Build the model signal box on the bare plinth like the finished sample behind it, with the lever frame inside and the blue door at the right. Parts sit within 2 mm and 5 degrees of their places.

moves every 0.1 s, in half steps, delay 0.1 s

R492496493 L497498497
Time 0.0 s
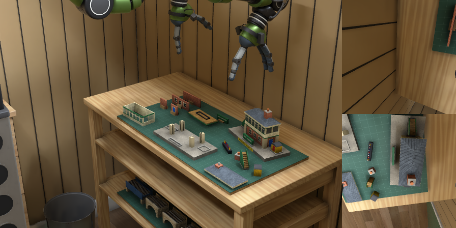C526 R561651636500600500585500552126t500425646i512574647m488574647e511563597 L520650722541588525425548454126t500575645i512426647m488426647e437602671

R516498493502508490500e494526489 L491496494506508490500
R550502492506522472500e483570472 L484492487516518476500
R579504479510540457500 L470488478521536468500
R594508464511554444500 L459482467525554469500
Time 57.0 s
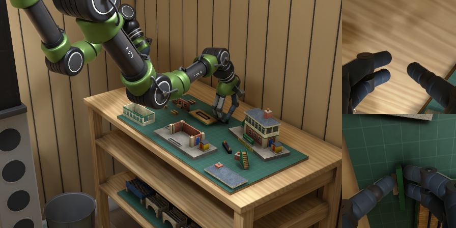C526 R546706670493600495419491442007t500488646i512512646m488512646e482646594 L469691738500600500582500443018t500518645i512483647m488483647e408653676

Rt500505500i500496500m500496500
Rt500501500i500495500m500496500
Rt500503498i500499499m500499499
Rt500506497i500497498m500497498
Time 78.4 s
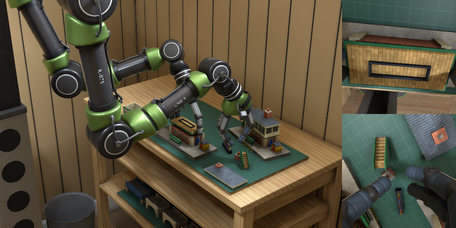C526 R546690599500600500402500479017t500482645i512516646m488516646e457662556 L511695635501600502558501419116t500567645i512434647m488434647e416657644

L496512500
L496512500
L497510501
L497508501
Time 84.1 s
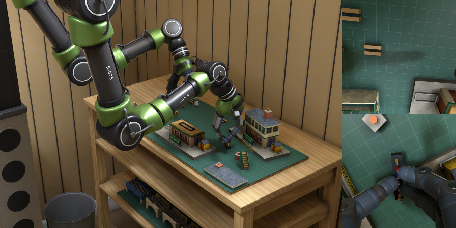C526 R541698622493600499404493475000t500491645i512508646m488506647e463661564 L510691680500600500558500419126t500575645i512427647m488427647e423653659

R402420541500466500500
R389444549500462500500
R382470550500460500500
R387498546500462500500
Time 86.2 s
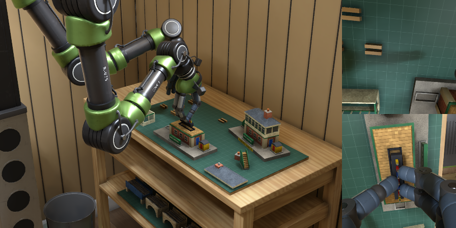C526 R511688635494600496419493442000t500491645i512508646m488506647e455662560 L509691680500600500558500419126t500575645i512427647m488427647e422653659

R501508498501494503500
R500508500
R498510499
R498510499
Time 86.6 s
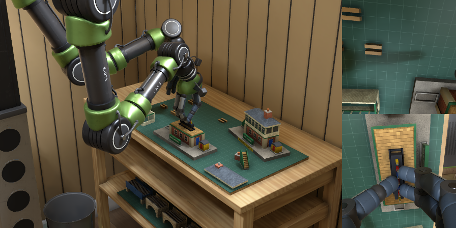C526 R511690635493600496421492440000t500491645i512508646m488506647e455662560 L509691680500600500558500419126t500575645i512427647m488427647e422653659

R496510499
R498508499
hold
hold
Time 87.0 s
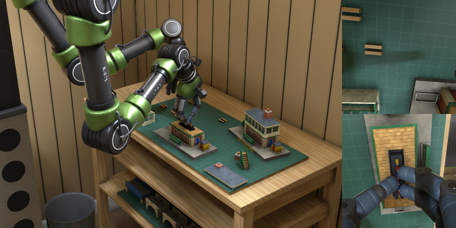C526 R511691635493600496421492440000t500491645i512508646m488506647e455662559 L509691680500600500558500419126t500575645i512427647m488427647e422653659

hold
Rt500503499m500496499 L493490534
R498498499t500501500i500499500m500499500 L485484571
R498496499t500499500i500501500m500501500 L479480610
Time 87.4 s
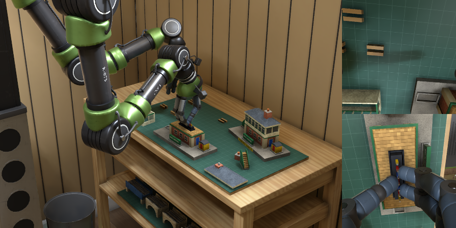C526 R511691635493600497421492440000t500491645i512508646m488507647e455662559 L509690684500600500558500418126t500575645i512427647m488427647e423653661

R498494499t500498500i500502500m500502500 L472486631
R498488499t500497500i500504500m500504500 L470492643
R498482499t500496500i500505500m500505500 L469502645
R499470497t500495500i500506500m500508500 L470510632
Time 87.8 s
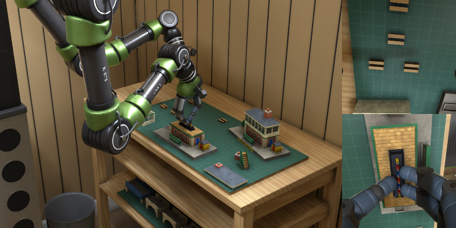C526 R511690635493600497421492440006t500488645i512511646m488510647e455662559 L505689706500600500558500419126t500575645i512427647m488427647e426649670

R499464497t500496500 L475514613
R499470497t500497500i500503500 L481512576
hold
L494502515
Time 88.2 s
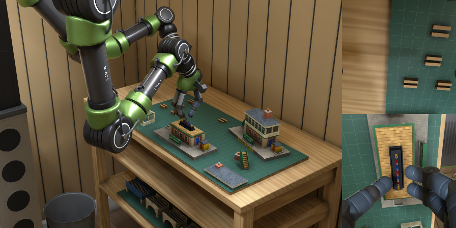C526 R511686635493600496421492440015t500483645i512515646m488516647e456662561 L502691721500600500558500419126t500575645i512427647m488427647e427645678

hold
hold
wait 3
L501498496
hold
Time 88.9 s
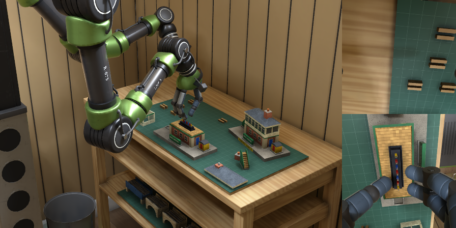C526 R511685635493600496421492440016t500483645i512516646m488516647e456662561 L502691721500600500558500419126t500575645i512427647m488427647e427645678

hold
hold
hold
R498494499 L499496497
R498484499e501486503 L498486499e502484501
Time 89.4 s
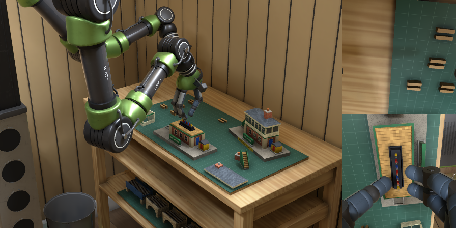C526 R511685635493600496421492440016t500483645i512516646m488516647e456662561 L502691721500600500558500419126t500575645i512427647m488427647e427645678

R498470499e502470501 L498470499e502468501
R499452497e501454503 L498450499e502452501
R499438497e503446503 L497436497e504444501
R499432497e504442506 L497432497e504440501
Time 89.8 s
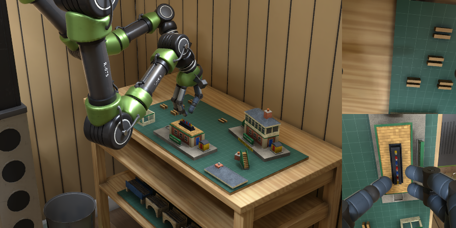C526 R511680635493600496421492440016t500483645i512516646m488516647e456656561 L502686721500600500558500419126t500575645i512427647m488427647e427639678

R499432497e504442506 L499432497e504440501
R499438497e503442503 L499438497e504440501
R499442497e501442503 L501440498e504440501
R498442499e501442503 L499442497e502440501
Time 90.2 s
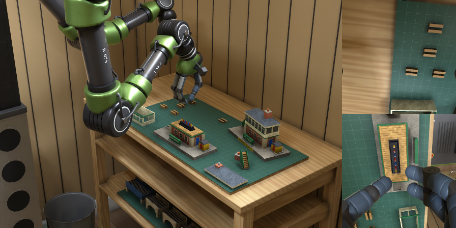C526 R511670635493600496421492440016t500483645i512516646m488516647e456647561 L502676721500600500558500419126t500575645i512427647m488427647e427630678

R498442499e501442503 L499442497e502440501
R498442499e502442501 L498442499e502440501
R499442497e501442503 L498440499e501440503
R499446497e500442500 L498446499e501440503
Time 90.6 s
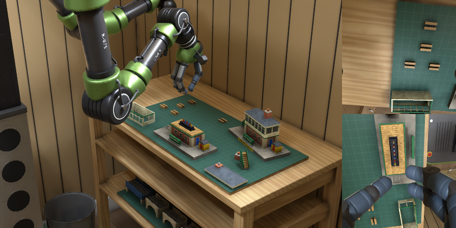C526 R511661635493600496421492440016t500483645i512516646m488516647e456638561 L502667721500600500558500419126t500575645i512427647m488427647e427621678

R499456497e499444497 L499456497e502442501
L499472497
hold
hold
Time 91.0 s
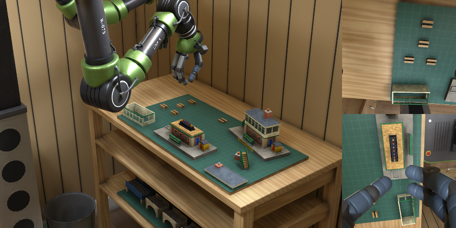C526 R511655635493600496421492440016t500483645i512516646m488516647e456631561 L502661721500600500558500419126t500575645i512427647m488427647e427614678

hold
hold
R521506478499506502500t500492500i500508500m500507499
R543518457499514504500
R566536436496522505500
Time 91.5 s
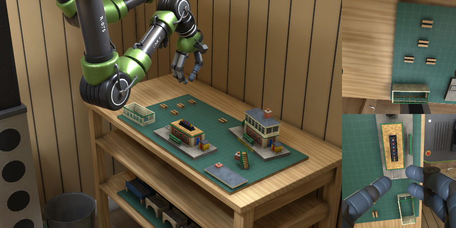C526 R513655634492600496420491441023t500479645i512519646m488519647e456631560 L502660721500600500558500419126t500575645i512427647m488427647e427614678

R577548423496526505500m500503500
R584556417496530505500
R585562415496530505500
R584566417496530505500
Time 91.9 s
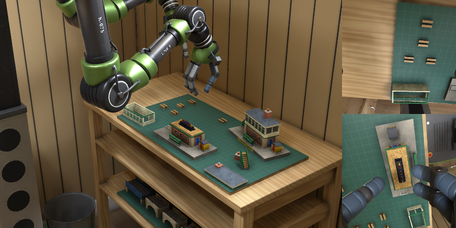C526 R525663623488599496413488453031t500475645i512523646m488523646e457631559 L502660721500600500558500419126t500575645i512427647m488427647e427614678

R583570419496528505500
R583572419496528505500
R583574421496528505500
R580576422496528505500
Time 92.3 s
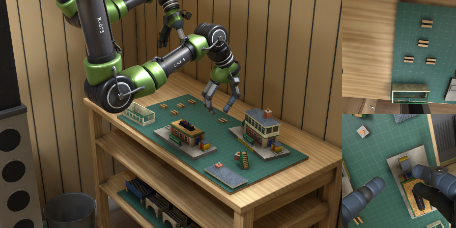C526 R538674610484599496407483467031t500475645i512524646m488523646e460631559 L502660721500600500558500419126t500575645i512427647m488427647e427614678

R577576425496526505500
R567572432497524503500
R555564442497520503500
R536544463
